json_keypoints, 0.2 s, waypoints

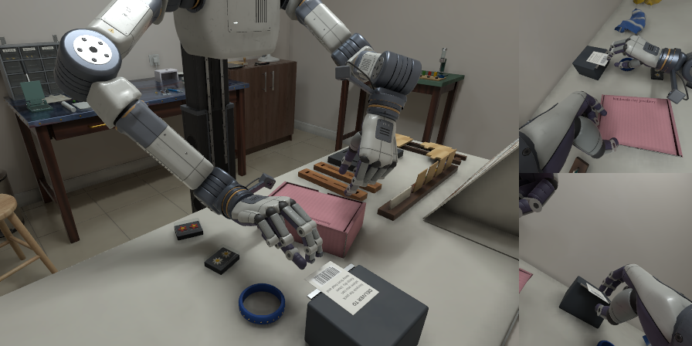R 645 -344 884, 82 -3 -58, 58 -3 82, 22, tips 15 28 125, 24 66 125, 6 65 126, -10 40 66, -21 39 59. L 575 -137 919, -41 -8 -91, -69 67 26, 31, tips 15 -15 124, 15 -79 125, 6 -43 74, -10 -40 66, -21 -40 59. Camera 896 -671 1224, -66 61 -44, 68 74 0
{"right": {"points": [547.0, -339.8, 953.2, 632.6, -343.1, 866.6, 657.1, -344.3, 901.2], "thumb": [14.9, 28.2, 124.7], "index": [24.0, 65.7, 125.2], "middle": [6.0, 65.4, 125.6], "ring": [-9.8, 40.2, 65.8], "little": [-21.4, 39.3, 59.4]}, "left": {"points": [624.2, -127.6, 1027.4, 557.0, -120.1, 925.1, 592.2, -154.2, 912.1], "thumb": [15.1, -15.2, 124.0], "index": [14.7, -78.6, 125.3], "middle": [6.5, -43.3, 74.1], "ring": [-9.9, -39.9, 65.8], "little": [-21.2, -39.6, 59.1]}}

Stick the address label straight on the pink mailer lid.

{"right": {"points": [562.9, -341.4, 948.9, 649.3, -344.3, 863.2, 672.9, -345.4, 896.8], "thumb": [14.8, 31.5, 124.7], "index": [24.0, 63.8, 125.2], "middle": [6.0, 62.5, 125.7], "ring": [-9.9, 40.4, 66.5], "little": [-21.2, 39.3, 59.5]}, "left": {"points": [624.6, -127.6, 1027.2, 557.5, -120.3, 924.8, 592.3, -154.0, 911.9], "thumb": [14.9, -15.4, 124.0], "index": [15.0, -78.8, 125.4], "middle": [6.5, -43.3, 74.2], "little": [-20.9, -39.6, 59.1]}}
